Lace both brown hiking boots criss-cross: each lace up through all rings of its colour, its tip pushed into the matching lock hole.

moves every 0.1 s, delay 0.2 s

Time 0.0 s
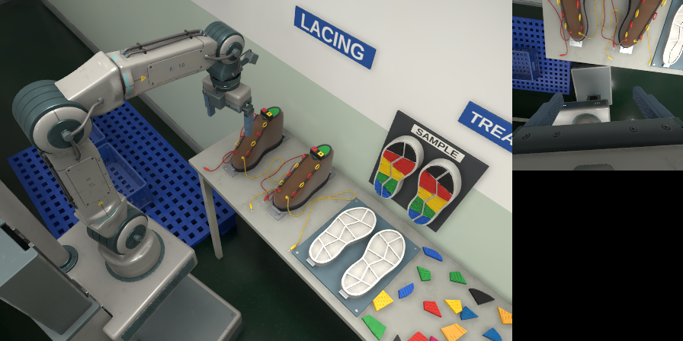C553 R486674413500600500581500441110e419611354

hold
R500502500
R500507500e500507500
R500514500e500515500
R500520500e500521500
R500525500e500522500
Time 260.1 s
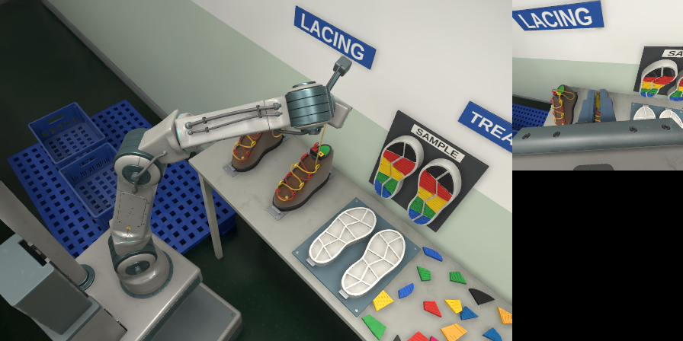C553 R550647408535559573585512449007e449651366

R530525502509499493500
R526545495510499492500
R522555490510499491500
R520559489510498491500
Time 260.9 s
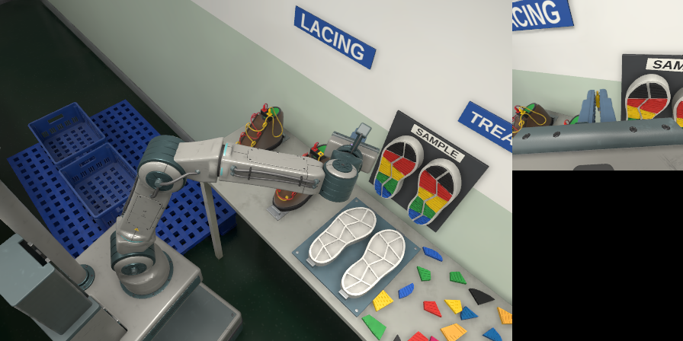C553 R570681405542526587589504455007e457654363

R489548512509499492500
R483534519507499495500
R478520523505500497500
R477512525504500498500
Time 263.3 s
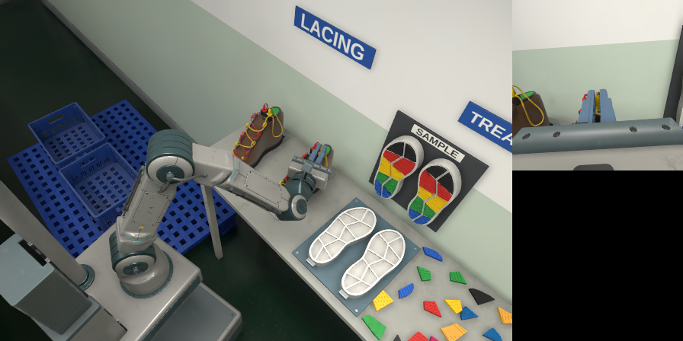C553 R552712426545500589589499455007e458655369

R500507500
R501507500
R501508501
R501507501
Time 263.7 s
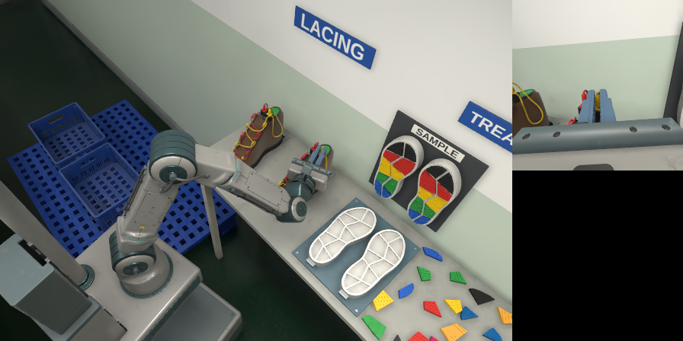C553 R552714426545499589589499455007e459655369

R501508501
R501501501499500501500
hold
hold
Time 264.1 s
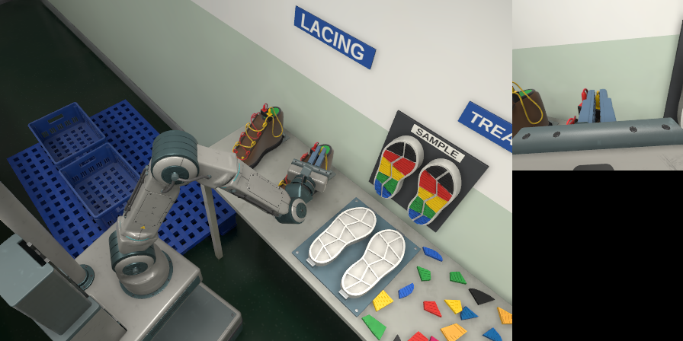C553 R552714426545498589589499455007e459656370

hold
hold
hold
R501501501499500500510
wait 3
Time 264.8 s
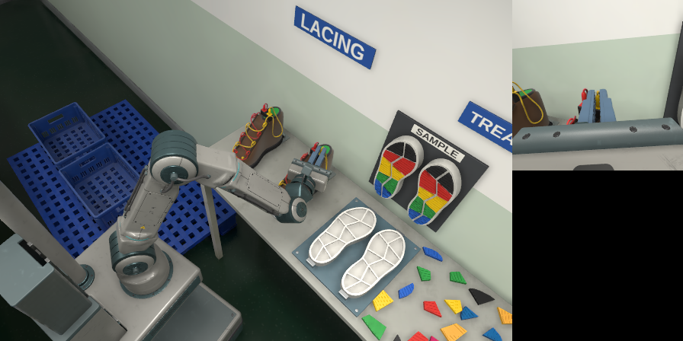C553 R552714426545500589589499455017e459656369

R497498495
R492496485
R489490477
R489484476
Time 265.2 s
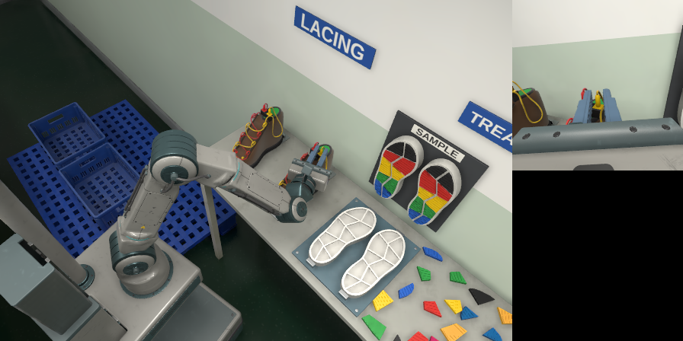C553 R551714425545500589589499455017e458655368

R491484482
R495491491
hold
hold
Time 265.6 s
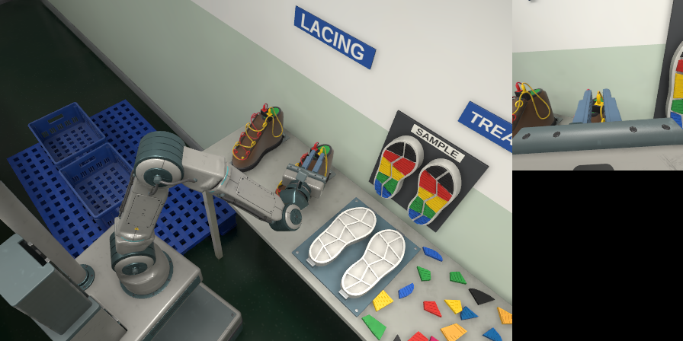C553 R547708416545500589589499455017e452652365

hold
R493497486500500500513
R486495471
R480491458
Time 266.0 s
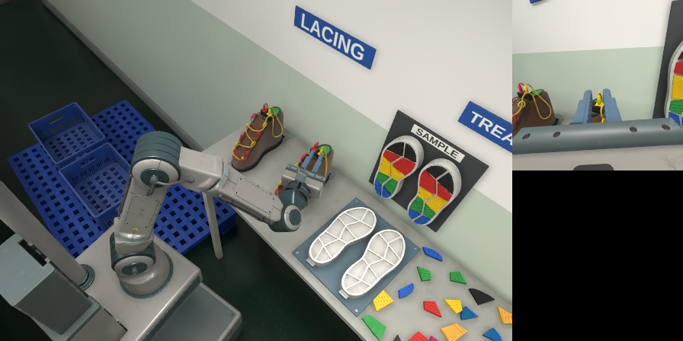C553 R547708416545500590589499455022e451651364

R479492455
R480492459
R484493467
R491496481
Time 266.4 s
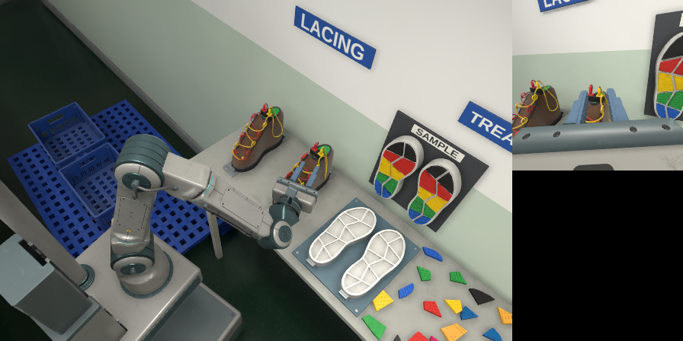C553 R538705398545500589589499455030e443648358

hold
hold
hold
hold
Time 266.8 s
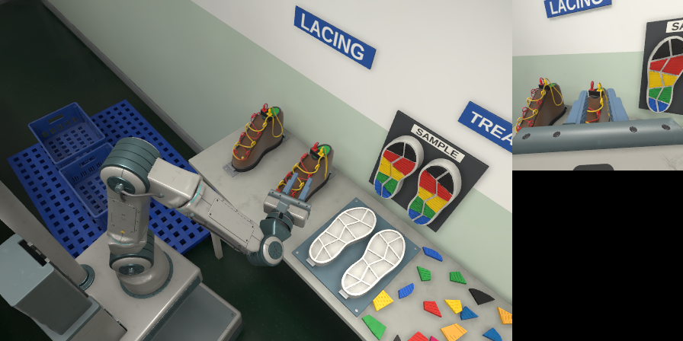C553 R535703391545500589589499455030e441648357

hold
hold
hold
hold
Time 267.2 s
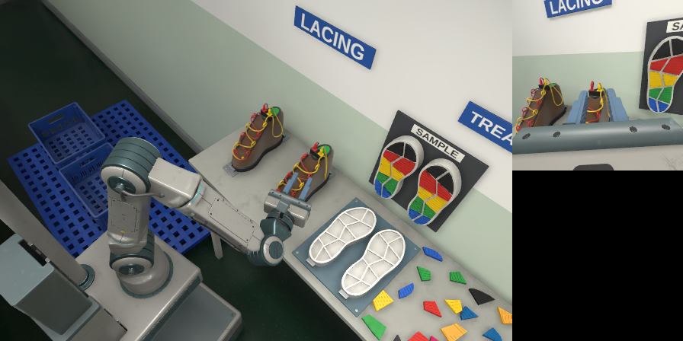C553 R535703391545500589589499455030e441648357

hold
hold
hold
hold
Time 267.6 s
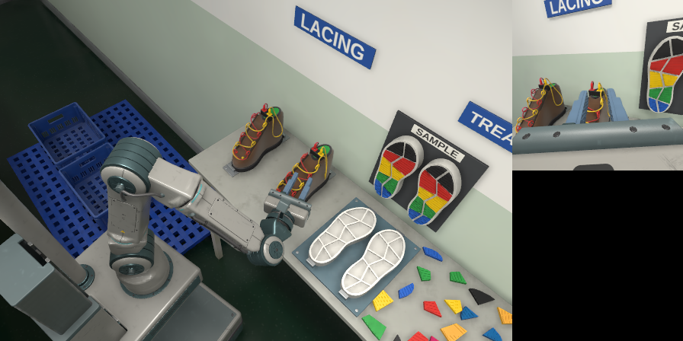C553 R535703391545500589589499455030e441648357

done
